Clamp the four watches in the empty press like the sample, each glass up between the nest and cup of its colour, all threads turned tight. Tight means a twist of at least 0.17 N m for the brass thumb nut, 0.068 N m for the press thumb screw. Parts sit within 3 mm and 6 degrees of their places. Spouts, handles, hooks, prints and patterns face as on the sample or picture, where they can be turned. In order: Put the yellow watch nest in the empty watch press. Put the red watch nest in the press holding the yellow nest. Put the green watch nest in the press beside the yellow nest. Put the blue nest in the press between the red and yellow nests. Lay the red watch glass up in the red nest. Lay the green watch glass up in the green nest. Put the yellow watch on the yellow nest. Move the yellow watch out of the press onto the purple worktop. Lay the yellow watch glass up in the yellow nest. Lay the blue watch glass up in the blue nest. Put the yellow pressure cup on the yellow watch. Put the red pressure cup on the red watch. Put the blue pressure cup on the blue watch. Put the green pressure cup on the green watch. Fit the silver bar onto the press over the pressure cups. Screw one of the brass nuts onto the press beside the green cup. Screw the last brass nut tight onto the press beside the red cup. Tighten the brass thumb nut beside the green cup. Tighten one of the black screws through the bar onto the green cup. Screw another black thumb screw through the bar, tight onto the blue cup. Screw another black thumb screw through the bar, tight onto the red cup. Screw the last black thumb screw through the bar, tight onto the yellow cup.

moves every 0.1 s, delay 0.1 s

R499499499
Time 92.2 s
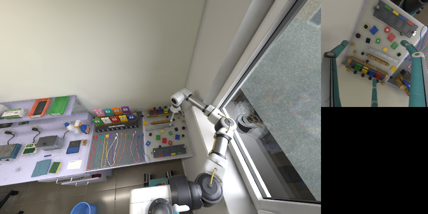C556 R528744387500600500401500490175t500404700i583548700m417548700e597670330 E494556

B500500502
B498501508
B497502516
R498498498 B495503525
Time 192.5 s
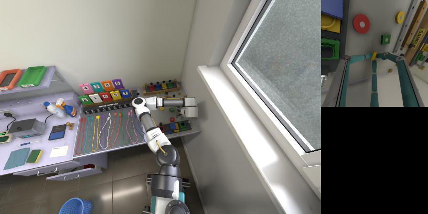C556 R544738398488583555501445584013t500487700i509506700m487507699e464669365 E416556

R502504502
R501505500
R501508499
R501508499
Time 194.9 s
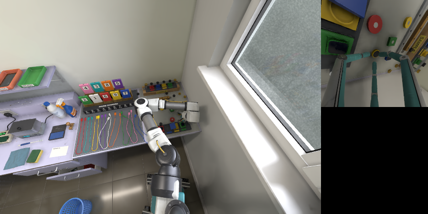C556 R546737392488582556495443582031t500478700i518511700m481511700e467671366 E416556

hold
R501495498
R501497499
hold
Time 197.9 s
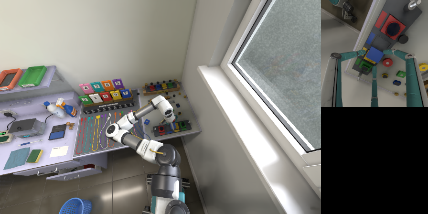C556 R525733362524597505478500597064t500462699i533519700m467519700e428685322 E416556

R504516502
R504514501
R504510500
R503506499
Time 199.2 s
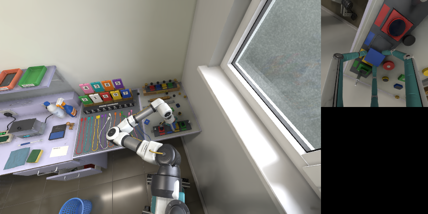C556 R526740363527596506477500597052t500468700i529516700m472516700e428688320 E416556

Rt500508498i488493497m511493497
Rm511494497
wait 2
R501494499
R501490499
R499488502500500501500
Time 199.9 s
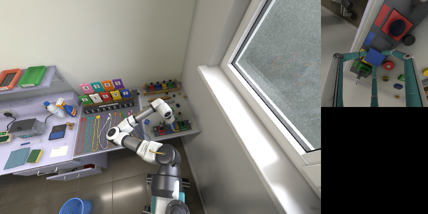C556 R526739363527596506477500597050t500469699i528516699m473516700e428688320 E416556

R496488506499500503500
R489489518498500508500
R482491529497501513500
R476496540497501517500
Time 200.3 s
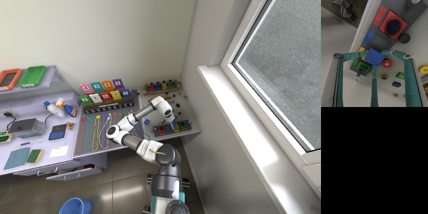C556 R524736366523597505477500597050t500469699i528516699m473516700e429683326 E416556

R474503544497501518500
R477511538497501516500
R482516529498501512500
R489516516499500508500
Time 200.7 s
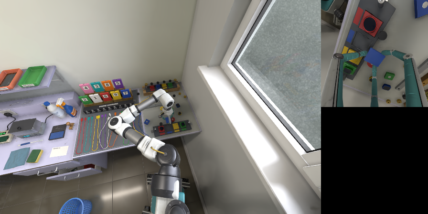C556 R515738378505600501478500598050t500469699i528516699m473516700e433675336 E416556

R495513508500500504500
R499510502
R501509500
R501507499
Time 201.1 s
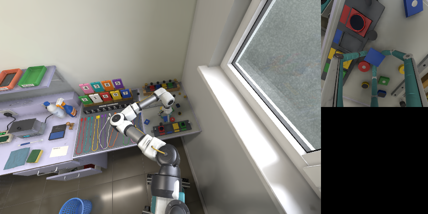C556 R512742382500600500478500598050t500469699i528516699m473516700e434675337 E416556

R501506498t500505499i492496498m508496498
Rt500502500i497499500m503499500
Rt500499500i501500500m499500500
Rt500499500i501501500m499501500
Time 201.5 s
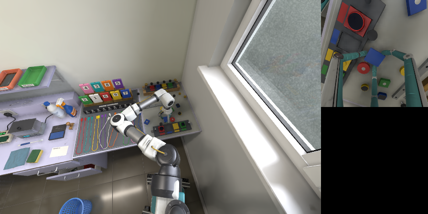C556 R512744381500600500478500598052t500468699i528516700m472516700e434676337 E416556

Rt500498500i501501500m498501500
Rt500498500i502501500m498501500
Rt500497500
Rt500498500m498501500
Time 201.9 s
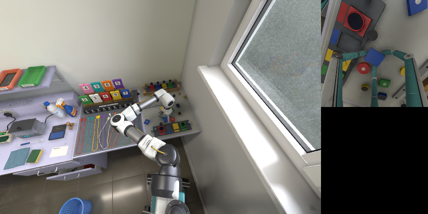C556 R512744381500600500478500598058t500465699i531517700m469517700e434676337 E416556

Ri501501500
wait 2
R500493499
R500487499
R501476499
R501470499499502500500
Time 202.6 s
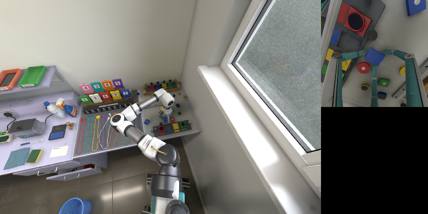C556 R512742381500600500478500598059t500464699i531518700m469518700e434675337 E416556

R501473500497510500500
R501482501495519499500
R500490503490529496500
R500496505486537493500e508491512
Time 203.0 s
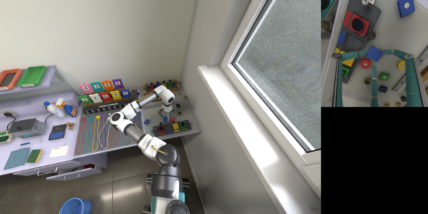C556 R512735382501600497490503599059t500464699i531518700m469518700e435671339 E416556

R499498507483541490500e511488516
R499500507482543488500e514488519
R499500507482544486500e515485520
R499500507484543484500e517491520
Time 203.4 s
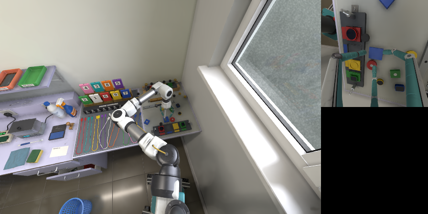C556 R512735382506597477533520592059t500464699i531518700m469518700e438668344 E416556

R500501505487538484500e515493517
R501503504491531486500e512491514
R501504501495520490500e508493509
R501505500498511494500e505495506
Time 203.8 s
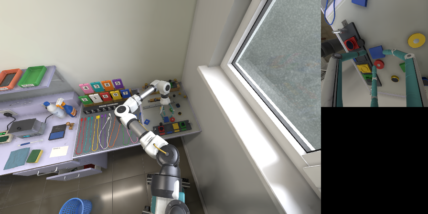C556 R512735383509592461570523568059t500464699i531518700m469518700e442664348 E416556

hold
R500502499500502499500
hold
hold
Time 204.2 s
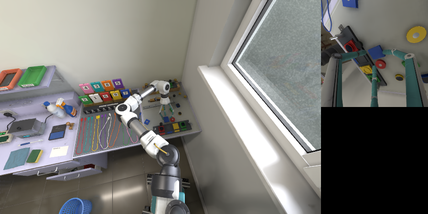C556 R512736383510591459575521563059t500464699i531518700m469518700e442664349 E416556

hold
R501503499
R501508498
R501510498
R501509497
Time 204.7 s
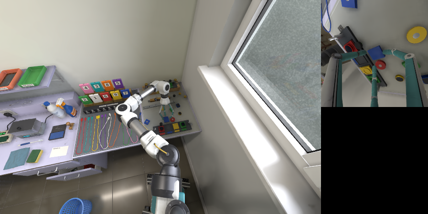C556 R512738383509591459575521563059t500464699i531518700m469518700e442665349 E416556

R501505496
R502502493
R502500491
R503499489
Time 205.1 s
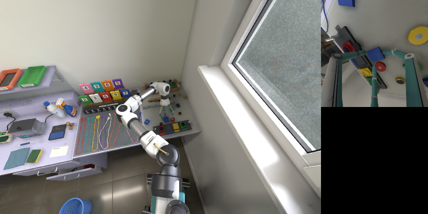C556 R512740382509591459575521563059t500464699i531518700m469518700e442665348 E416556

R503499488
R503499488
R503499488
R503499489
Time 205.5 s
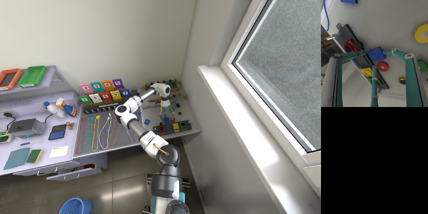C556 R513740379509591459575521563059t500464699i532518700m469518700e441666347 E416556

hold
R502498495
R501496497
R501492498
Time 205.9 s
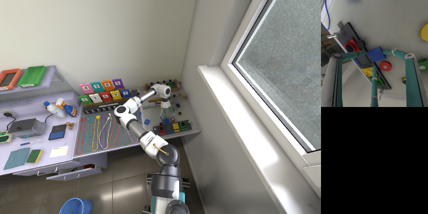C556 R514740377509591459575521563060t500464699i533519700m469518700e440666346 E416556

R501489498
R501488497i498499499
R501487495i497499499
R502486494
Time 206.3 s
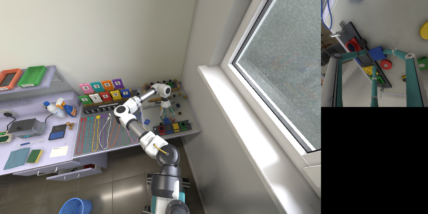C556 R514737376509591459575521563060t500464699i533519700m469518700e440665346 E416556

R502486493i496498500
R503486491
R503487490
R503488488i495497500
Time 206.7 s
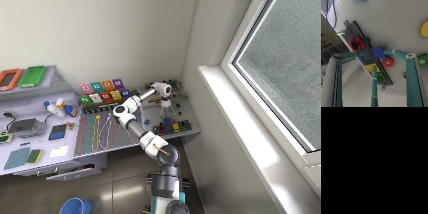C556 R514733375509591459575521563061t500464699i534520700m469518700e439663345 E416556

R504489486i494496499
R504490484i493496499
R504492483i491495499
R505494481
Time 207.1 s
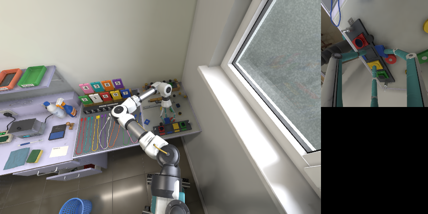C556 R515730372509591460575520564062t500464699i536520699m469518700e438662344 E416556

R505497480i489494500
R505499480
R504502484i491496502
R502503490i502501504
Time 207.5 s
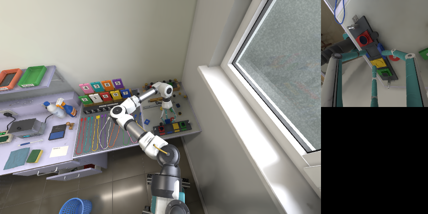C556 R516728367509591461575520564051t500464699i520512696m469518700e436662343 E416556

R501499496i508505504
R501497500i512507505
R499497506i515509504
R498499512i517509504
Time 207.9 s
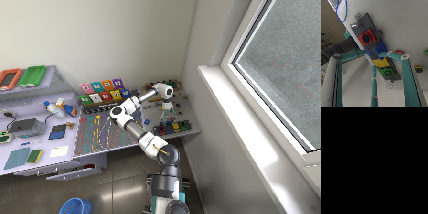C556 R516727366509591460575520563050t500464699i520512698m469518700e437662343 E416556

R498501511i517509503
Ri516509503
Ri513507502
hold
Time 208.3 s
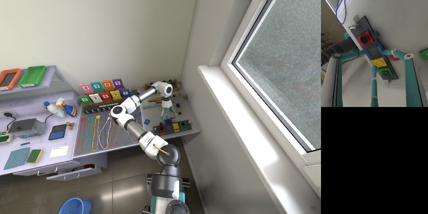C556 R515727369509591459575521563063t500464699i537521701m469518700e437662344 E416556

Ri500500499
Ri497498499
R501500499i495497499
R501505498i495496499
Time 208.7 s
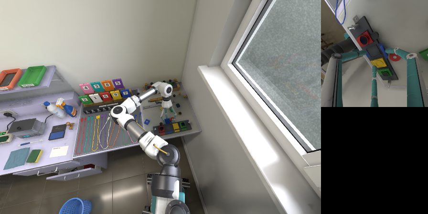C556 R515727369509591459575521563065t500464699i538522700m469518700e437662344 E416556

R502510496i495496499
R502510493i495497500
R502506491
R503501490
